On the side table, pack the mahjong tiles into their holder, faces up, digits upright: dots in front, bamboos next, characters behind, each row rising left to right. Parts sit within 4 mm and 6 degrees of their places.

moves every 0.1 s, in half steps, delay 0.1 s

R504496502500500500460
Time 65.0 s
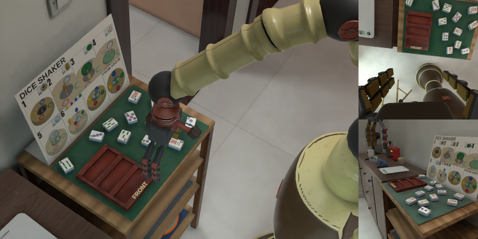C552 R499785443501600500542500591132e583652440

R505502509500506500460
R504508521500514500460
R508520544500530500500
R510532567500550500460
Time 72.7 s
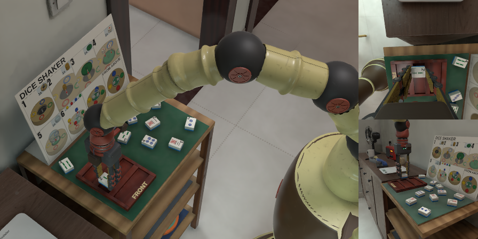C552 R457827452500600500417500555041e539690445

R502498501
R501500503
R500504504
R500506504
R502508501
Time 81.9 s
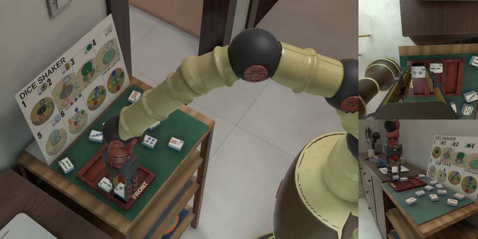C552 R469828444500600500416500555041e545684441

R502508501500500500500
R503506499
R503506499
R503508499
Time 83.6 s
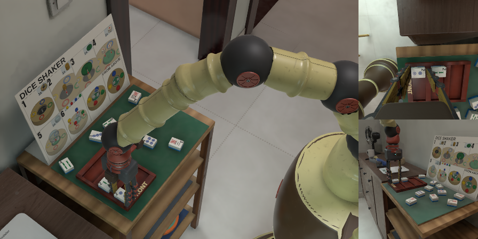C552 R469834444500600500417500555048e542688441

R504486502500502500506
R503470503500506500500
R496462516499524502500
R488464536500552500500
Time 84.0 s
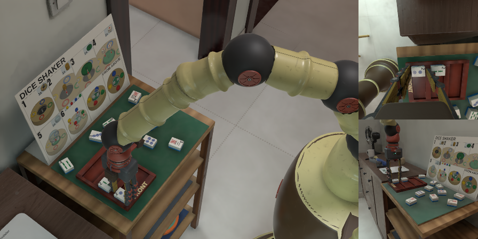C552 R469832444500600500418500557049e543687441

R481476551500572500500
R477488557500580500500
R478498558498582499500
R477496557500582500500
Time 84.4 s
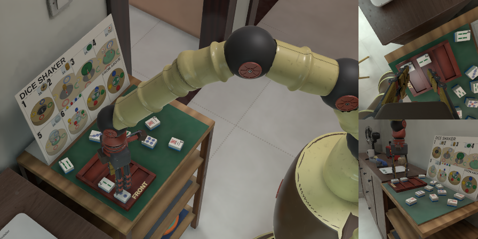C552 R465827453500600500454500589054e543686446

R477496557500582500500
R478494558500582500500
R478496558500582500500
R477496557501582503500
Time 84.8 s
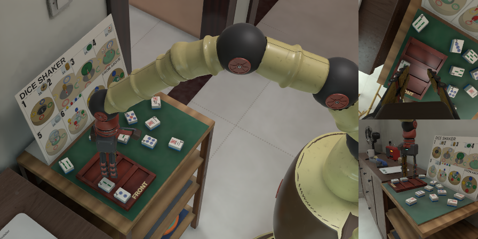C552 R459827466501600499515501599054e540691452

R478498558501582503500
R478496558500582500500
R477494557500584500500
R477496557500582500500
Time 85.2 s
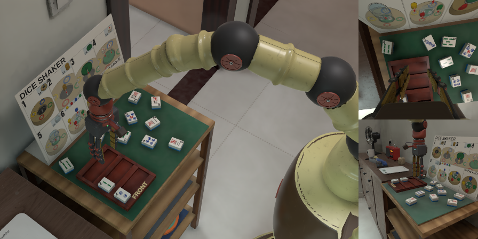C552 R454827479500600499570500572054e537695459

R478498558502582501500
R479498556501582503500
R481500553499576502500
R484504545500564500500
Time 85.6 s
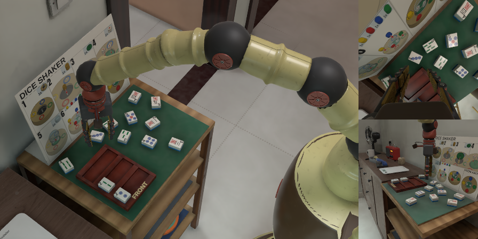C552 R448828492500600500599500510054e534703467

R488508534502548501500
R494510519502532501500
R497504507501518503500
R501500503
